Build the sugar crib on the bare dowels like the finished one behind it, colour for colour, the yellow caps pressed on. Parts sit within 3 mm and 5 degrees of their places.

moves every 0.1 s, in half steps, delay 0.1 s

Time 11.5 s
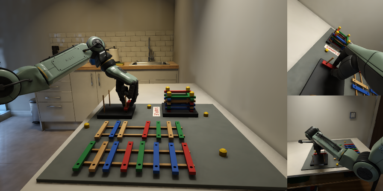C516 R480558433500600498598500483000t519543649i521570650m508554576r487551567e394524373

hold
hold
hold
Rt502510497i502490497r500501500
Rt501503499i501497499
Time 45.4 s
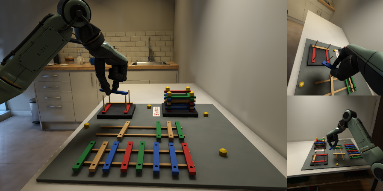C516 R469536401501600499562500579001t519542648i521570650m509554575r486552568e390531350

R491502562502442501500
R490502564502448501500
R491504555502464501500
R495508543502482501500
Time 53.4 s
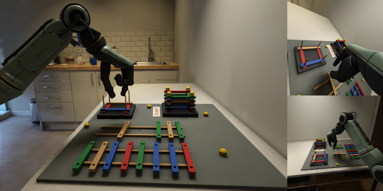C516 R475539401500600500586499550009t519536648i521577650m508553590r486549580e387531351

R515528464498564499500
R515536464500562500500
R517544465500558500500
R514548469498544499500
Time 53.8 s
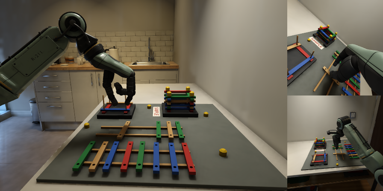C516 R478545392500600501600500504009t519536648i521577650m508553590r486549580e383532351

R510546475498526499500
R505536486
R501524496498502499500
hold
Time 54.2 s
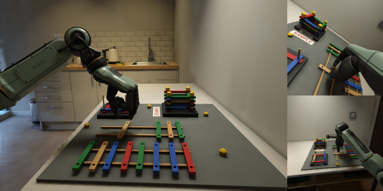C516 R480554387500600501598500481009t519536648i521577650m508553590r486549580e381533350

hold
hold
R502516501i500499500
R503530499
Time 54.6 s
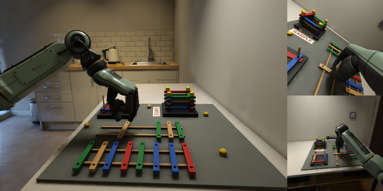C516 R480556387501600500598500481009t519536648i521577650m508553590r486549580e381533350

R500534500t500505499i500495499m500500498r500500499
R500532500t500502500i500498500m499500500r500499500
R500522500t500502500i500497500m500500499
R500514500t500498501i500501501m500500501r500500501
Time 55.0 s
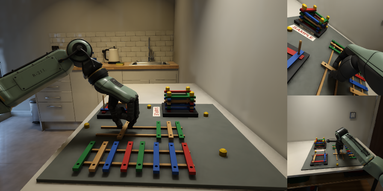C516 R481562387500600500598500481005t520539648i521573650m508553589r486548579e379533349

R500506500t500500501i500499500
Ri500501500
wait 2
Rt500504500i500497500
Rt500506500i500495500
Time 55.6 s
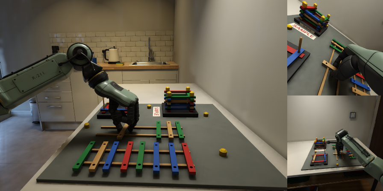C516 R481564387501600500598500481006t519538649i521574650m508553590r486548580e378533348

Rt500506499
Rt500502499i500499500
Rt501506498i501495498m500500499r500500499
Rt501510497i502490497m500499496r500500496
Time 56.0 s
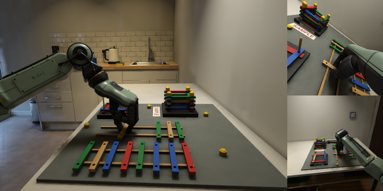C516 R481564387501600500598500481002t519541649i521571651m508553590r486548580e378533348

Rt501514496i502487496
Rm500500496r500500496
Rm500500496r500500497
Rt502513496m500500496r500500497
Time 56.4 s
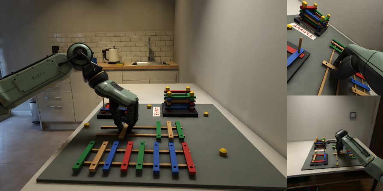C516 R481564387501600500598500481000t519542649i522570650m508552586r486548576e378533348

R500494500m500500496r500501497
R500480500m500500496r500501497
R501456503
R500432507m500500496r500501497
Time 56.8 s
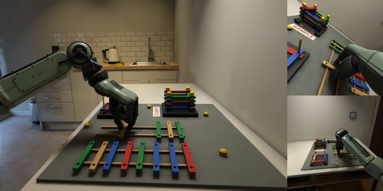C516 R481562387501600500598499481000t519543649i521570650m508552580r486549572e379533349

R498416513499498502500
R498412520
R499422536499498502500m500502499r500501498
R500438556499496502500
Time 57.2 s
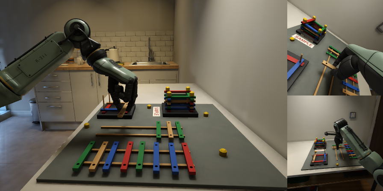C516 R480548389501600500598499482000t519543649i521570650m508552577r486550569e386531353

R499460575
R498482591499496502500
R498494598
R496498597500498500500
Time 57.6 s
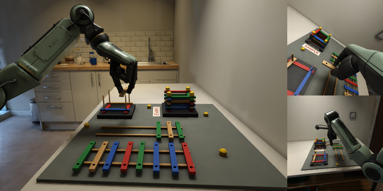C516 R480536406500600499599500484000t519543648i521570650m508554576r486551567e394527363

R497500588500498500500
R498500577501496498500
R498502562
R499506548
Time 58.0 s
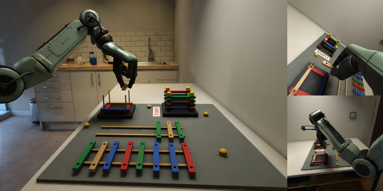C516 R480536426500600498599500486000t519543648i521570650m508554576r486551567e397523374

R498510530
R500510514
R499508504
hold
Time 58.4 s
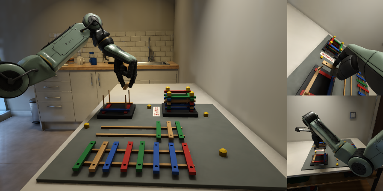C516 R480537433500600499599499487000t519543648i521570650m508554576r486551567e398521378

R500502500t503512497r500501500
hold
hold
R501512498500502500500
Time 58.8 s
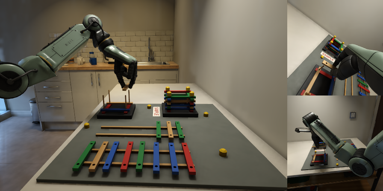C516 R480538433500600499599499487001t520543649i521570650m508554576r486552567e397521377

R502524497500504500500
R501522498
R500516500
R500514500
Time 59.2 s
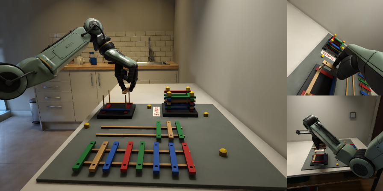C516 R480542433500600499599500485001t520543649i521570650m508554576r486552567e397522377

R500512500
hold
R500502500
hold
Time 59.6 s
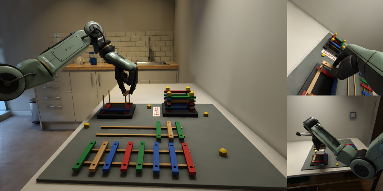C516 R480544433500600499599500485001t520543649i521570650m508554576r486552567e396522376

hold
R500496500
R500490500
R500486500
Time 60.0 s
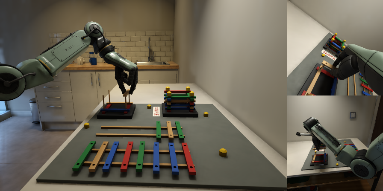C516 R480544433500600499599499485001t520543649i521570650m508554576r486552567e396522376

R500484500
R498478499
R498474499
R500482500
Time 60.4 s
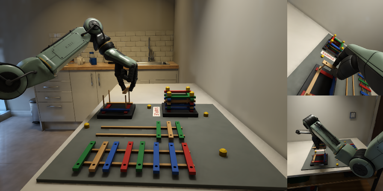C516 R480540433500600499599499485001t520543649i521570650m508554576r486552567e397522377

hold
hold
hold
R501510498500496500500
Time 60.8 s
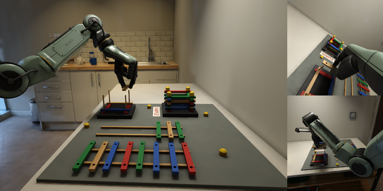C516 R480538433500600499599499485001t520543649i521570650m508554576r486552567e397521378

R501522498502494501500
R501524498502496501500
R500518500500498500500
R498514499
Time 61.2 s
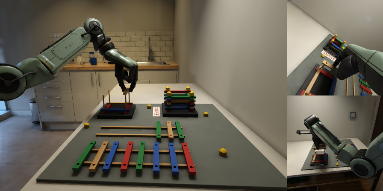C516 R480542433500600499599500488001t520543649i521570650m508554576r486552567e397522376

R500512500
R500506500
hold
hold
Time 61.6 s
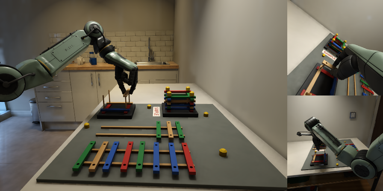C516 R480544433500600499599500488001t520543649i521570650m508554576r486552567e396523375

R500508500
R500516500
R500530500
R500540500
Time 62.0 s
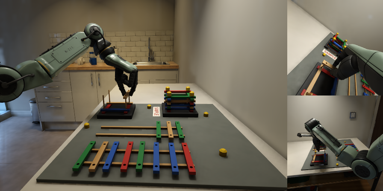C516 R480547433500600499599500488001t520543649i521570650m508554576r486552567e396523375

R500544500
R500540500
R498528499
R498516499
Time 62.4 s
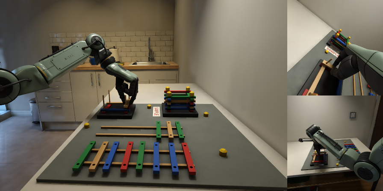C516 R480556433500600499599500488001t520543649i521570650m508554576r486552567e394524373

R500506500
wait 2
Rt501506498i501493498
Rt500501500i500499500
Rt500499500i500501500
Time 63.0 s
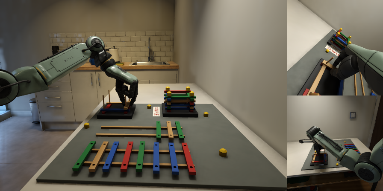C516 R480557433500600499599500488001t520542649i521570650m508554576r486552567e393525372

hold
Rt500499500i500501500
Ri500501500
Rt500495500i499505500m500500501r500500501
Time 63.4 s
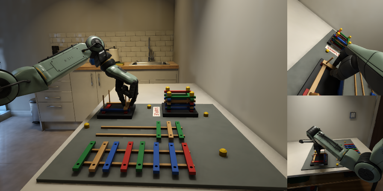C516 R480557433500600499599500488004t519540649i521572651m508554576r486552567e393525372

Rt500494499i499506499m500501504r500498505
Rt500496500i499504500m500498508r500499506
Ri500501500m500496507r500499506
Rm500499507r500499506
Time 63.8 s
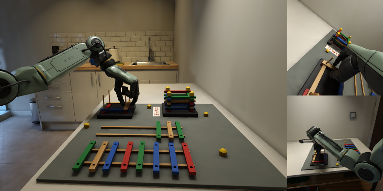C516 R480557433500600499599500488011t519535649i520578650m508554580r486551572e393525372

Rm500500506r500498505
R500490500r500498504
R500478500
R501454498
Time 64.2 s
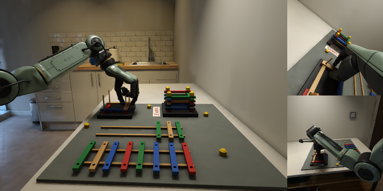C516 R480556433500600499599500488010t519535649i521577650m508552589r486548579e393525372

R502428497
R510422485
R521436466
R533458445
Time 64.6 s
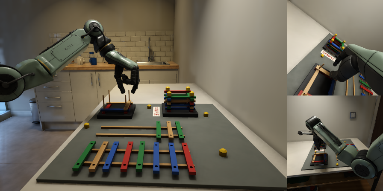C516 R481541430500600499599500488010t519535649i521577650m508552589r486548579e396523375

R544480426500498500500
R552498414
R554510411
R554522411
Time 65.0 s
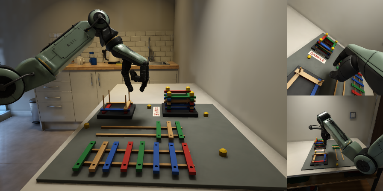C516 R492538414500600500599500489010t519535649i521577650m508552589r486548579e401523369

R552534414500498500500
R550542418
R546544423
R538542434
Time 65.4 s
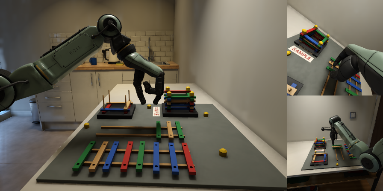C516 R503546395499600500600501490010t519535649i521577650m508552589r486548579e403525360

R529542452
R518536471
R506526487
R502516497
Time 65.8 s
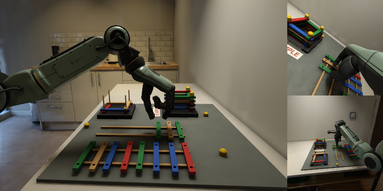C516 R509554385499600500600501490010t519535649i521577650m508552589r486548579e403525355

R500506500
hold
hold
hold
R500516500t500503499i500498499
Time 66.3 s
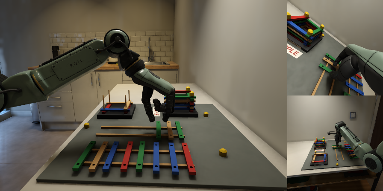C516 R509555385500600500600500490010t519535649i521577650m508552589r486548579e402526355

R500530500t501507499i501495499m500500499r500500499
R500534500t500502500i500499500m499500500r500500501
R500530500t500502500i500499500
R498524499t500506499i500495499m500500498r500501499
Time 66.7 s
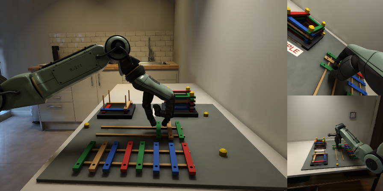C516 R509561385500600500600500490004t520540649i521574650m508552589r486548579e401526354

R498514499t500499500i500500501m500500501r501500500
R500506500i500501501
Rt500496500r500500501
hold
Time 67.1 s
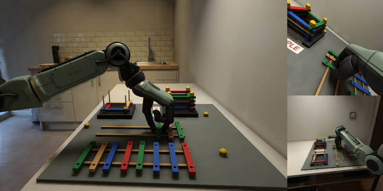C516 R508564385500600500600500490003t520540648i521574650m508552589r487548579e400527354

hold
Rt500502500i500498500
Rt500504500i500495500
Rt500504500i501494500
Rt500504500i501494500
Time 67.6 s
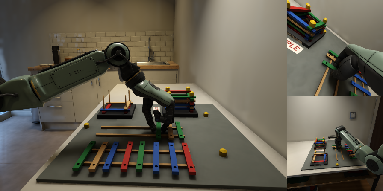C516 R509564385500600500600500490003t520540649i521572651m508552590r487549580e400527354

Rt500502500i501496499
Rt500507498i501492497m500500497r500500498
Rt501512496i502488495m500499496r500500496
Rt501513496i502488496
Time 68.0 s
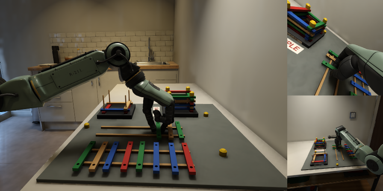C516 R509564385500600500600500490001t520540649i522569651m508552589r487549579e400527354

Rt502513496i502487496m500500496r500500496
Rm500500496r500500497
R500498500m500500496r500500497
R500486500m500500496r500501497
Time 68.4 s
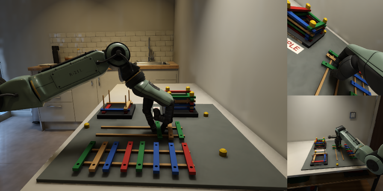C516 R509564385500600500600500490000t519541648i522569650m508552584r487549574e400527354

R498468503
R486442513m500500496r500501497
R473424525
R459420538500502500500m500501497r500501497
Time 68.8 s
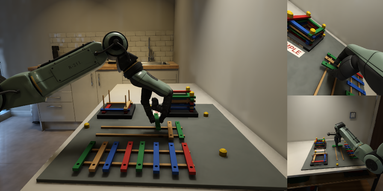C516 R507555387500600500600500490000t519541648i522569651m508552579r487550570e400526355

R451424546
R443434555
R437446563499502502500m500501499r500501499
R431464569
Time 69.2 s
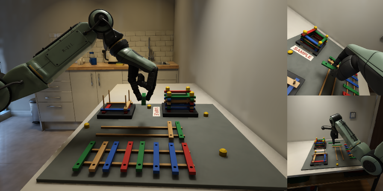C516 R497541396501600500599499489000t519541648i522569651m508553577r487551568e400526359

R426482573
R423494573499502502500
R423498573
R426500573
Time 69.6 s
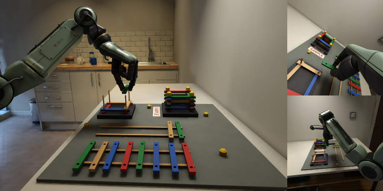C516 R479535414501600499599499487001t519541648i522569651m508554576r486552567e395526366

R428502569501502503500
R435502562
R444500553t503513496
R456504543
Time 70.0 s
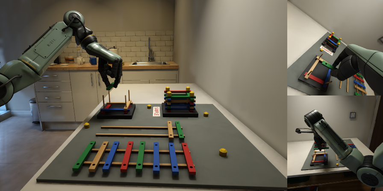C516 R464536428501600499599499486001t519541648i522569651m508554576r486552567e389526372

R468508532
R483510517
R494510505
R497508501
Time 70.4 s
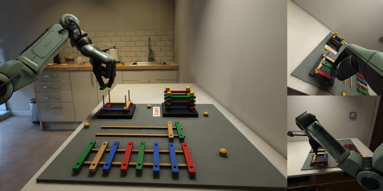C516 R458537434500600499599500486001t520542648i522569651m508554576r486552567e386526374

hold
R500500500
hold
R500502500
R502512501
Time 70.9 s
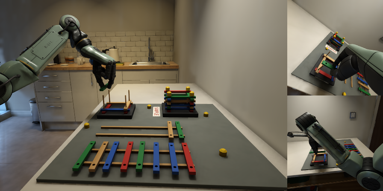C516 R457538434500600499599500486001t520542648i522569651m508554576r486552567e386526374

R502522501
R502522501
R500518500
R500514500
